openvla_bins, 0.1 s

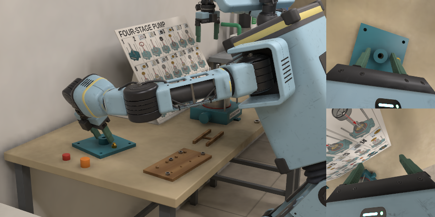R 202 -322 2271, 1 95 30, 77 -20 61, 101. L -202 97 1698, 34 71 62, 75 19 -63, 56. Base. Camera 638, 0 -95 -30

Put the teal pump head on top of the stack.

128 128 128 128 128 128 235 128 129 128 128 128 128 130 128 128 128
